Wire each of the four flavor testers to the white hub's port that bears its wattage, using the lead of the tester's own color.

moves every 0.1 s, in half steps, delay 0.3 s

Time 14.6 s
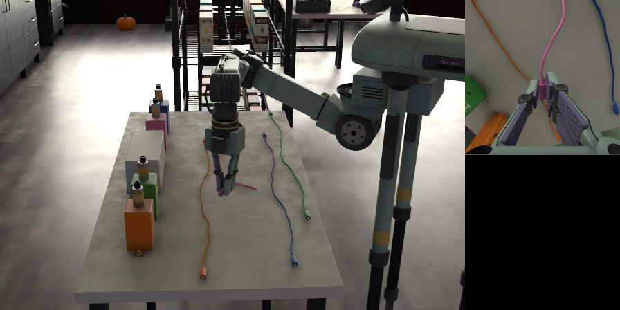C523 R494666609499600497589499455011e510618701

R469500593500538500500e541502568
R471500591500538500500e542502564
R471502591502536500500e544500556
R469502593502536500500e545498552
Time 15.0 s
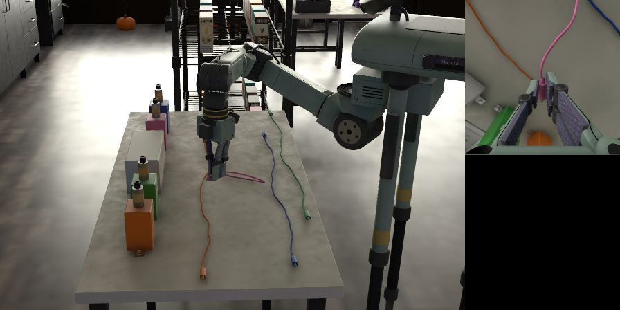C523 R488666630499600498573500432011e518619717

R469500595502538500500
R469498593500538500500
R469500591500538500500
R469502593500538500500
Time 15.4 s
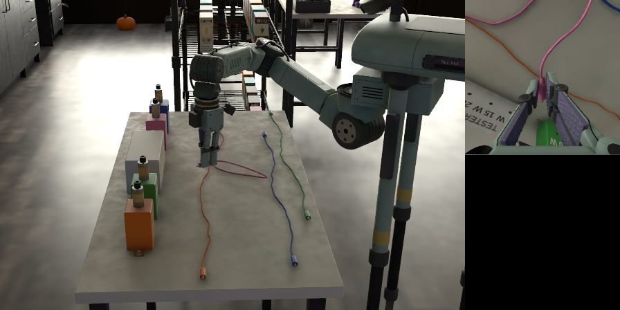C523 R481666652498600499549500413011e528619729

R469506591502538500500e537500531
R466520586502538500500e530500523
R463534576502534500500
R465546556500522500500
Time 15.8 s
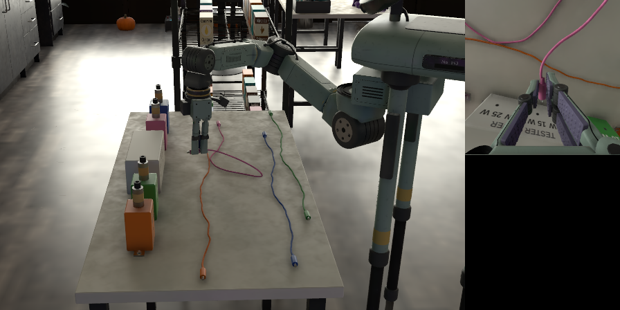C523 R475667670498600498526499403011e536621737

R471544531
R475528512
R478512502
hold
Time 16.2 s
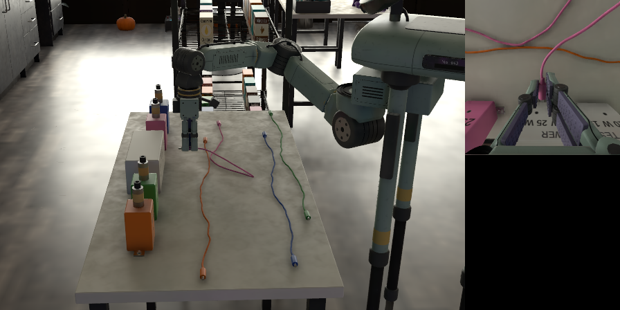C523 R468674684499600499506499400011e538625740

hold
R500498500
hold
R496500500
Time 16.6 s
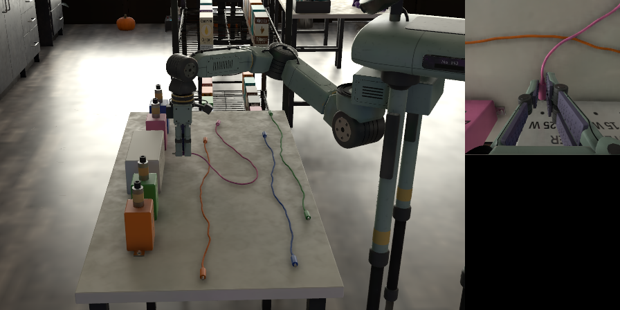C523 R464677685498600499506499400011e536626740

R484500500502500502500
R470498497
R472498497e485494485
R478498498
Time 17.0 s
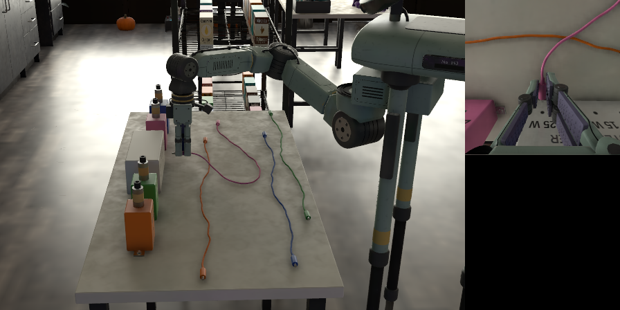C523 R463677685498600500506500400011e536626739

R484498500500500502500
R484500500500500504500
R480500500
R478500500
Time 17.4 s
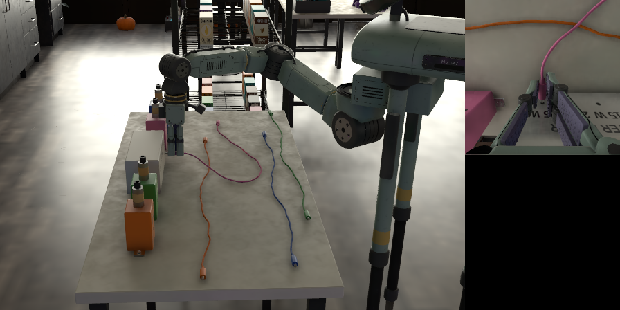C523 R458676684498600500506500400011e532625736

R480500500
R488500501
R496500502
R502500502500500502500
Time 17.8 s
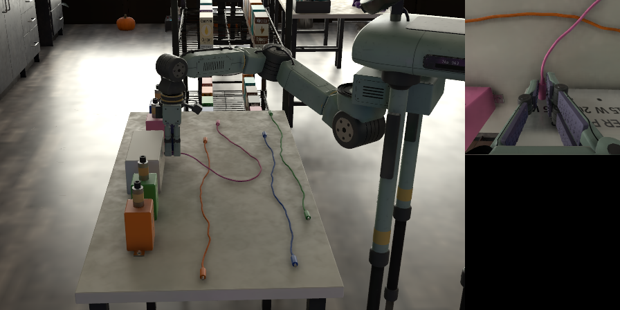C523 R456676684498600500506500400011e531626735

R504500502
hold
hold
R502498502500500500518
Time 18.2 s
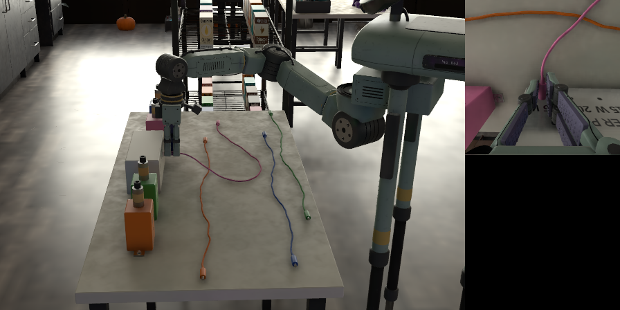C523 R456677684497600500506500400011e531626736

hold
hold
hold
hold
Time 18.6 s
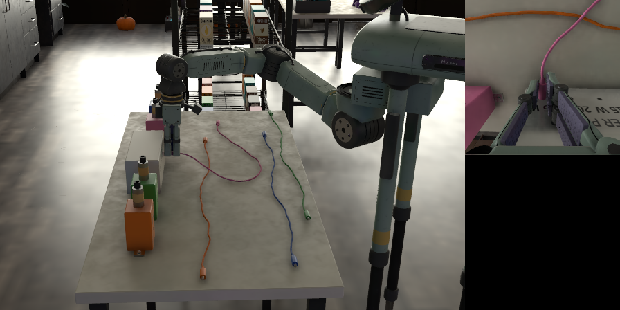C523 R456676684497600500506500400016e532626736

hold
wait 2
R512482501
R528462497500498500500
R540446480500490500500e520468502
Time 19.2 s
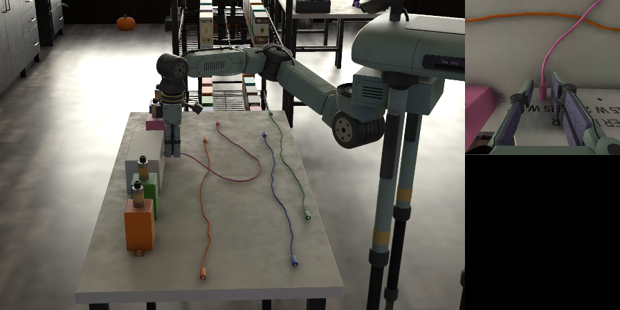C523 R456676684497600500506501400030e532626736

R546446457500480498500e512468495
R537464428500472498500e488480481
R523492405500468498500e467492467
R515506392500466498500
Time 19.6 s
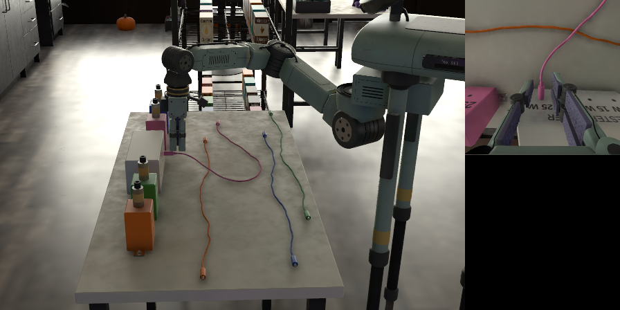C523 R463668681497600500511500401030e535620736

R515506392500466500500
R517504392500466500500
R516504396500468500500e454498444
R514506392498468500500e454496438
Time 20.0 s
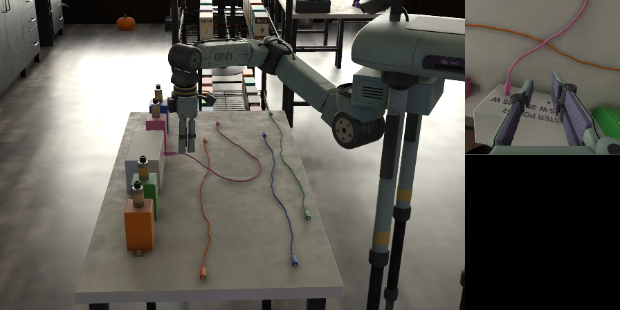C523 R468666661498600500534501406030e526620728

R514506394498468500500e453500432
R516506394500466500500e455504428
R515506392500466500500e458504424
R516504394498468500500e462504421
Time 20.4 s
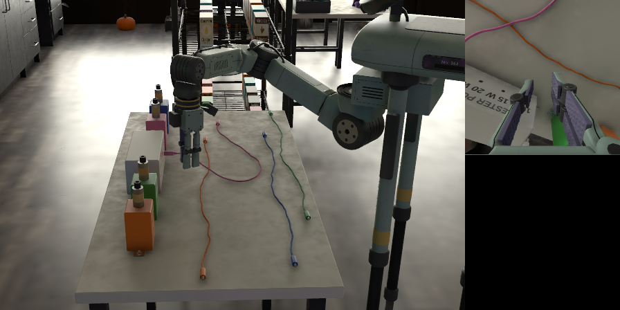C523 R471667639498600499556501417030e516619715

R516504394498468500500e464506417
R514506392498468500500e467508413
R514506392500468500500e473508410
R516506394500466500500e479508408
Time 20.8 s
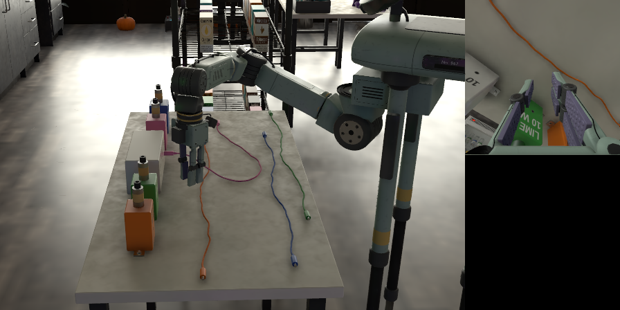C523 R474668616498600499574501433030e507620697

R516506396498466500500e485508407
R516506396498468500500e491510406
R516506394500468502500e496512400
R516504394500468502500e502512399
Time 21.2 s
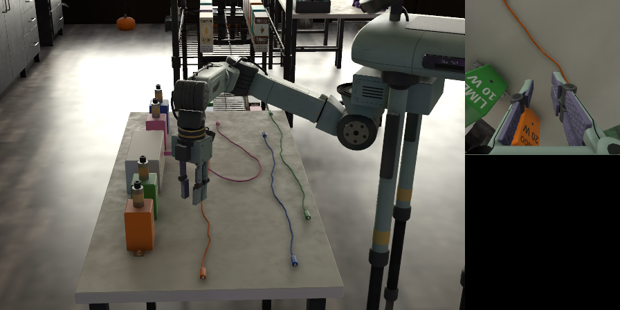C523 R477669593499600499589500454030e502622677

R515504392498466500500e508512397
R514506394498466500500e516512396
R512506400498470502500e522512399
R512504414498474502500e524514413
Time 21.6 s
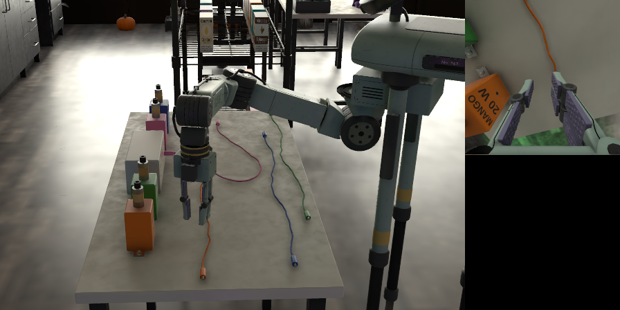C523 R481670567500600499598500480030e503624654

R508502435498480502500e522510434
R504502457498486500500e518504456
R503502474498492500500
R501500488
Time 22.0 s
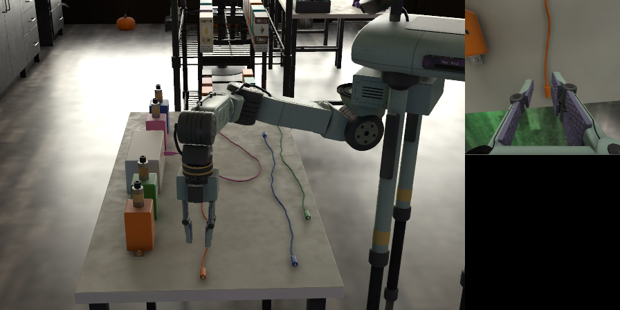C523 R483671550500600499600500498030e508627635

R500500496500500502500
hold
hold
R502524502500500500494
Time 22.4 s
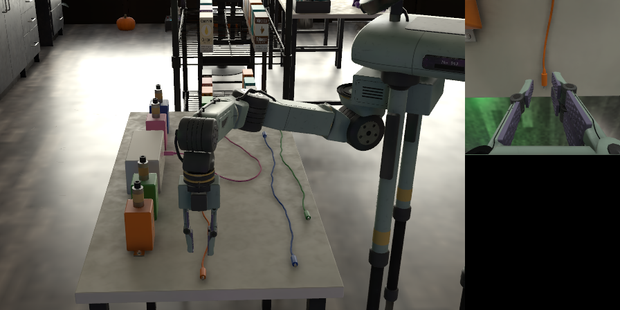C523 R484671545500600498600500503030e509627631

R506550501
R506558499
R504548498498500500500
R502534500
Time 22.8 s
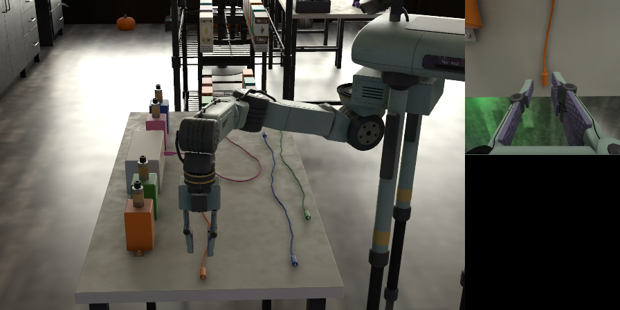C523 R485677545500600499600500503024e508630632

R500522500
R500510500e500496502
Re500494500
hold
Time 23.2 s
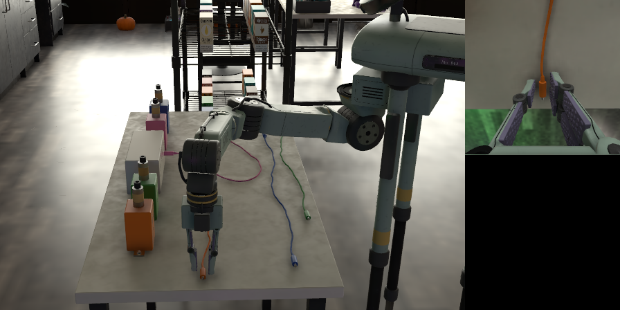C523 R485685545500600498600500503024e506634633

R500502500500500498476
hold
hold
hold
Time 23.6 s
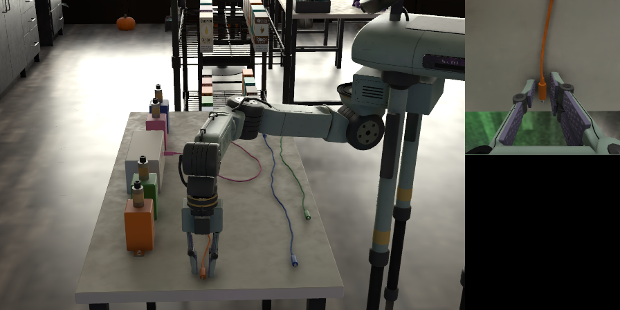C523 R485685545500600498600500503024e506634634

hold
hold
hold
hold
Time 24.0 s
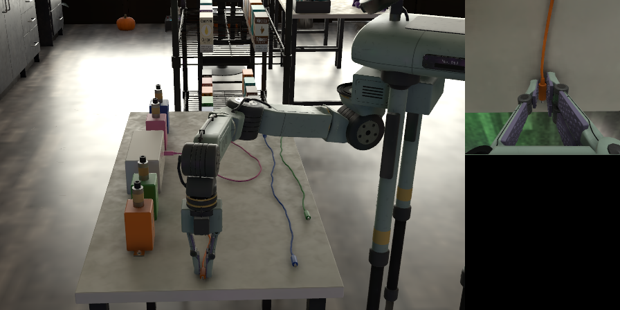C523 R485685545500600498600500503012e506634634

hold
hold
R500486500500504500500
R500470500500510500500
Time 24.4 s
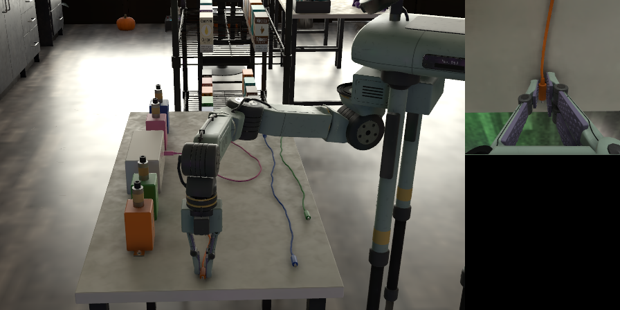C523 R485685545500600498600500503011e506634634

R500462500500522498500
R500464500500530496500
R500462500499536494500
R500462502499536494500e508478497
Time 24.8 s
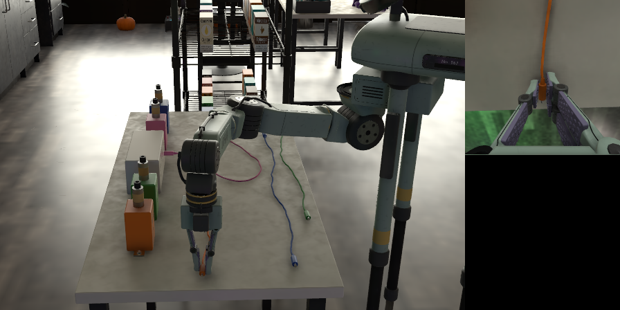C523 R485681545500600498600500498011e507632633

R499464506499536494500
R495466513497538494500
R492472521497538494500
R491478527498536496500
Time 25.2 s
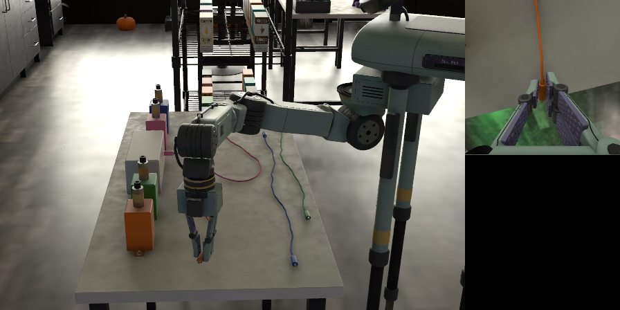C523 R485673545504600497596496472011e509628633

R491482531498536496500
R489488533497536494500e488490541
R487494533497536494500e490488545
R489498533496536496500
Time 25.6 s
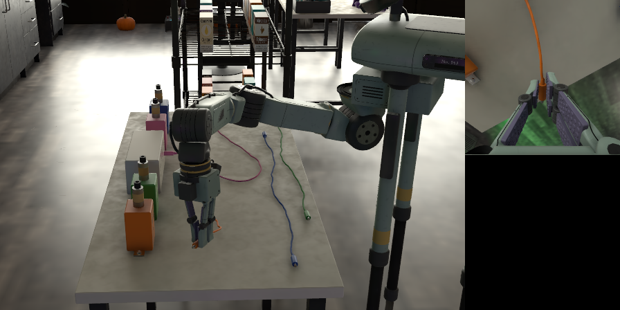C523 R483667550505600493584492447011e506626639

R489500535496536496500
R487500535495536494500
R487502533495534494500
R485502536496536496500
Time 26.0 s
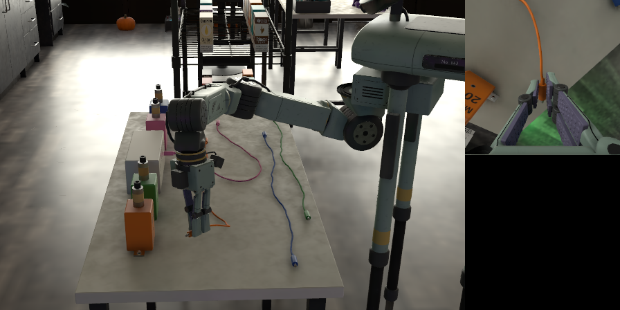C523 R481666557506599489566488426011e504624650

R487504535496536498500e495492549
R487506533496536498500e496492545
R485510532496536496500e499496546
R483514530496536496500
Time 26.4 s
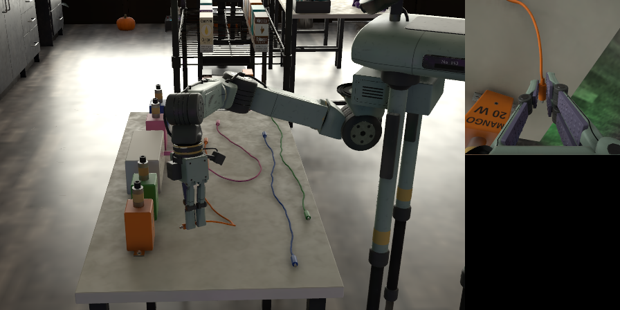C523 R478667566505598483541483410011e502623660

R483520528496536498500
R484524524496534500500
R480532524496522500500
R476538524
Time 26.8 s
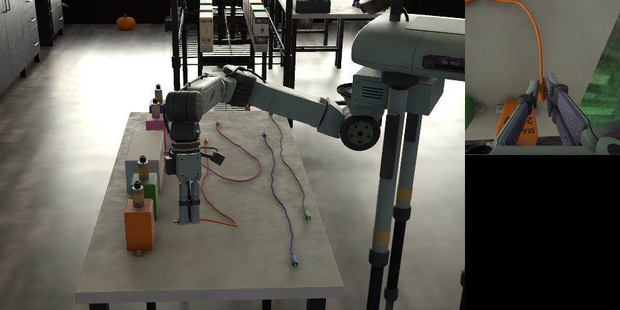C523 R475669571502598480518480404011e502623670

R475528516
R478512506
R488502501e502494498
Re502492498
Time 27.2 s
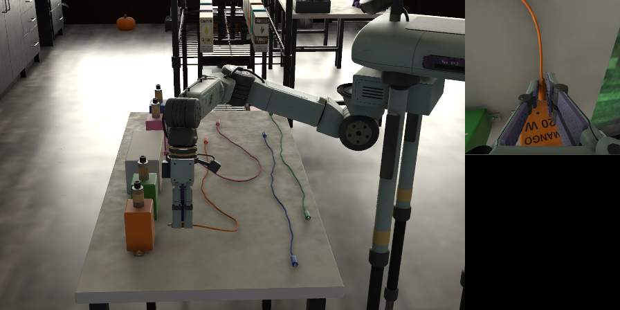C523 R470676577499597477506477403011e501627675

hold
hold
R486500499
R474500497
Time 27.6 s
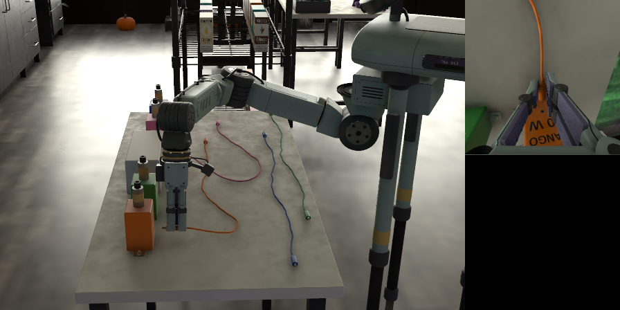C523 R469677577499597478506478403011e501626675

R474502497
R482500498
R484500500
R482500500500500502500
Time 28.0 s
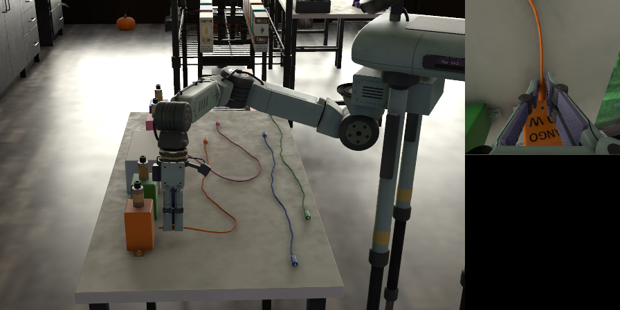C523 R464677576499597478506478403011e500627673

R480500500
R478502498500500504500
R478502500
R486500499
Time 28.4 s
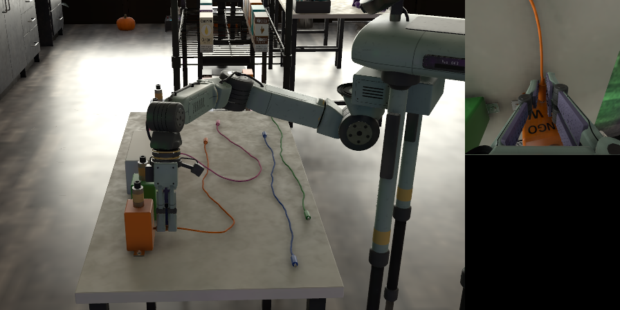C523 R462677576500598478506478403011e500628671

R494500501498502502500
R502500500
R502500500500500500500
hold
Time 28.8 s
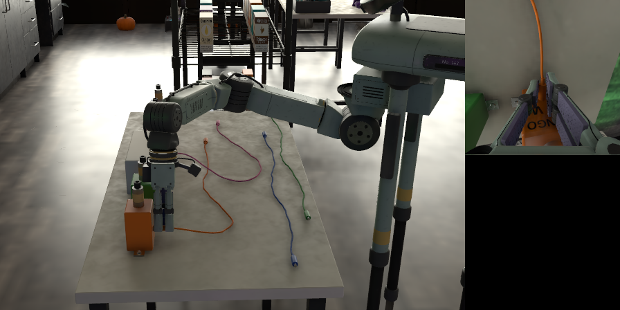C523 R461677576499598478506478403011e500628670

hold
hold
hold
R504500500
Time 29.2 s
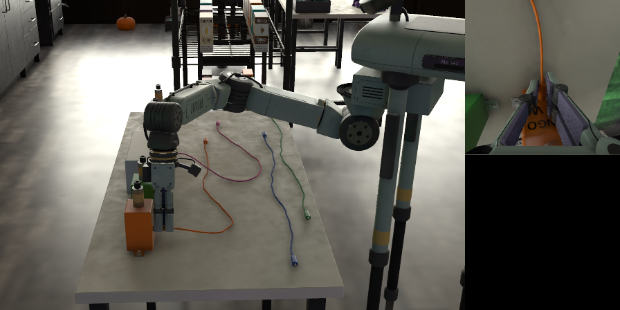C523 R461677576499598478506478403011e500628671

hold
hold
R504500502500500500518
hold
hold
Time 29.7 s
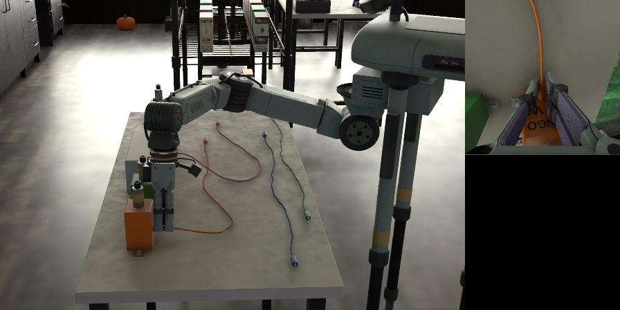C523 R461677576499598478506478403011e500628671

hold
hold
hold
hold
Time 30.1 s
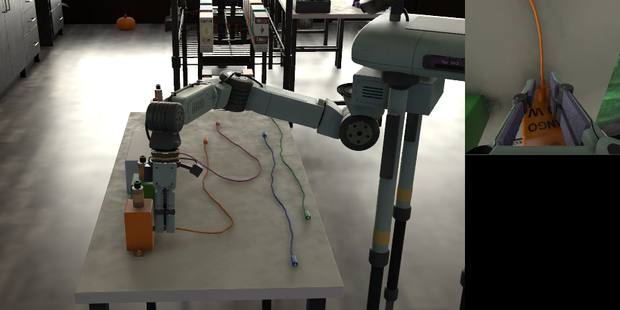C523 R462677576499598478506478403030e500628671

hold
hold
hold
R498500500
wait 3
R513482505
R527460511500502500500e510470519
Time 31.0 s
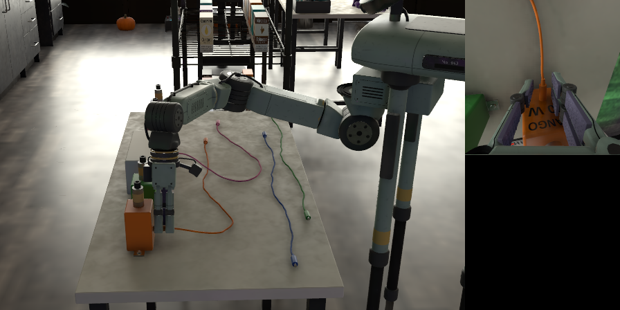C523 R462677576499598478506478403029e500628671

R538444534502512500500e514460539
R540446558504524500500e512478557
R529466586504530498500
R514490603504534498500
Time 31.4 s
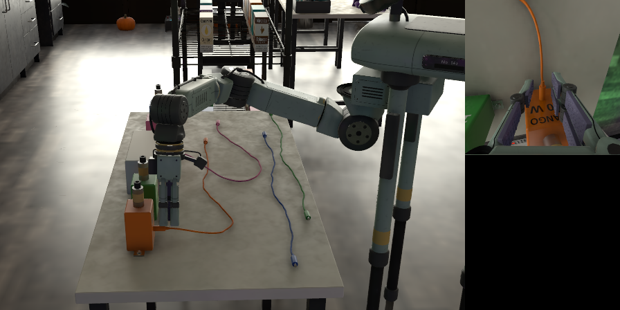C523 R466670580498598479503479402029e502623675

R507502610506534497500e521504592
R507506614506536497500e521518592
R505506612506534497500e529510588
R505506612506534497500
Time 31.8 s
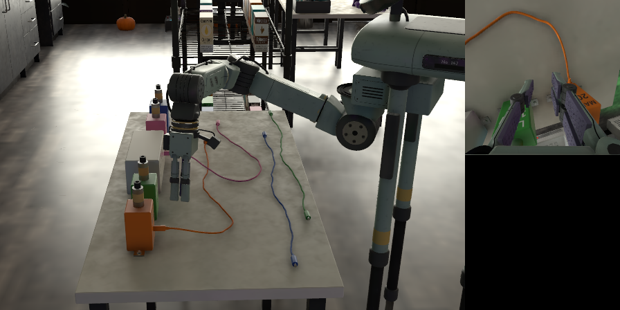C523 R471666603493598483476482405029e506622694

R507506614506534495500
R507506612504534496500
R505506614504536496500e554494575
R505504612506534495500e557490569
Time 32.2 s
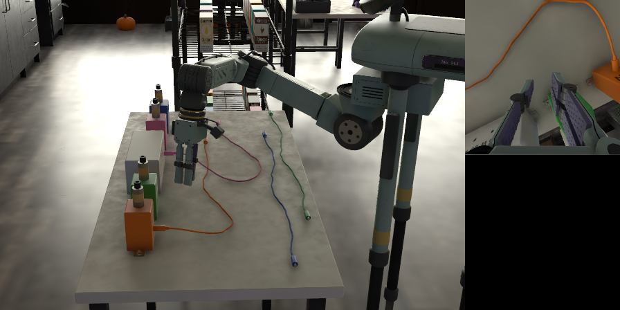C523 R473667627491599488453485413029e513623713

R507506612506534495500e559494565
R507506612506534495500e560500562
R507506610504534496500e560502556
R507504610504534496500e561502552
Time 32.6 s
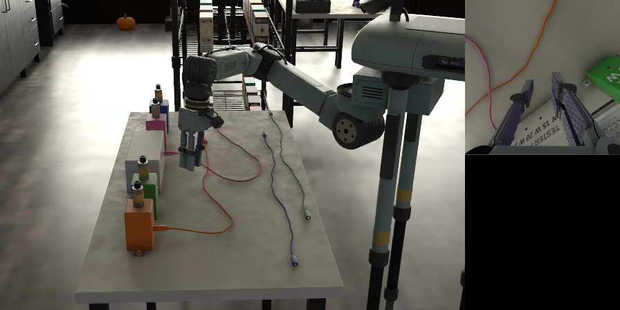C523 R474668648491599493434488426029e526622729

R507504612504534496500e563498546
R507506612504534496500
R507506612504536496500
R507506610504534496500
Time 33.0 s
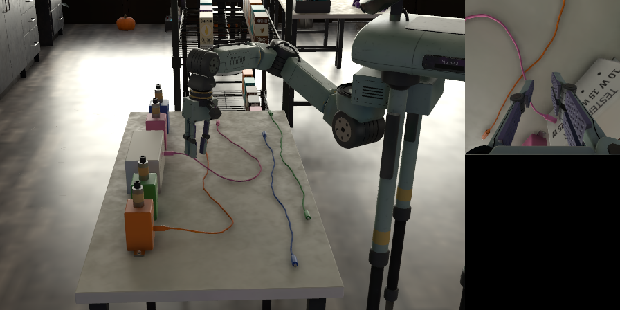C523 R476669672492600497417492445029e540623741

R507504612504534496500e555500527
R507504610504534496500e553498523
R507504612502536496500e548500519
R506506606502534496500e542502516
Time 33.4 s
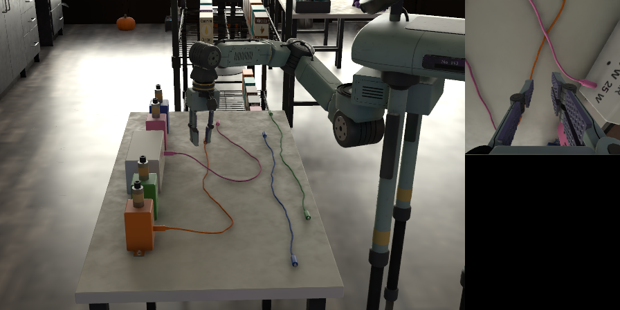C523 R478670699495600501404496471029e552624748

R505504588502526496500e531502511
R505502568502520496500e521500506
R502502544502514498500
R503502528502508500500
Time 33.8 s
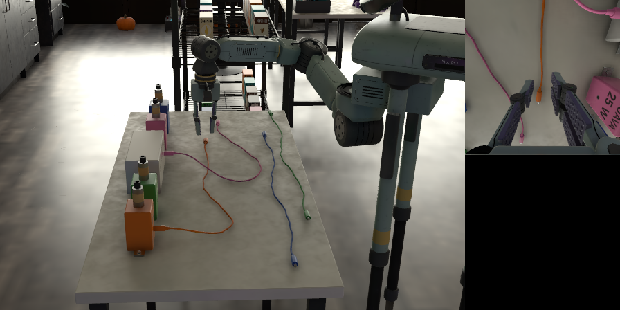C523 R479671718499600501400499491029e562625752

R501500514500504500500
R500500504
hold
hold
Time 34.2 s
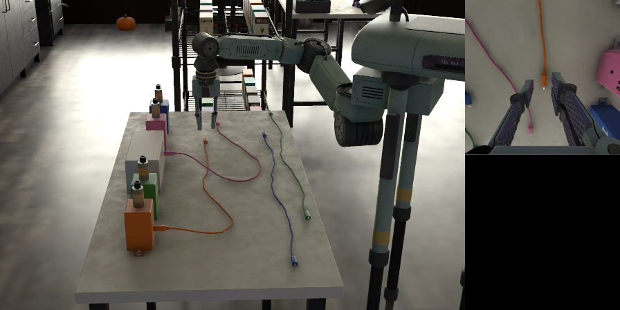C523 R480671725500600501400500499029e564625753

hold
R496526500502500500494
R492550501
R494556501
R498548502500502500500
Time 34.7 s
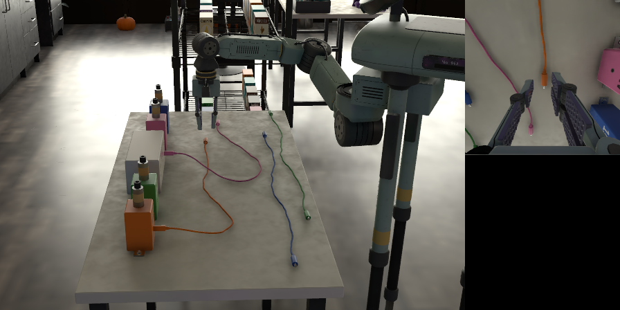C523 R479673725500600502400500498029e564626753

R500534502e502510504
R500522502
R500510500
hold
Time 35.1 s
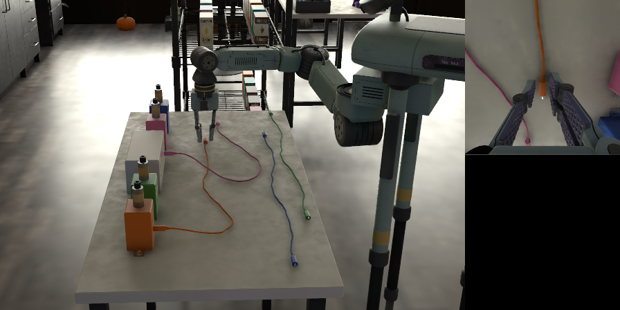C523 R478684726500600502400500499023e563631754

hold
R500500500500500500476
hold
hold
hold
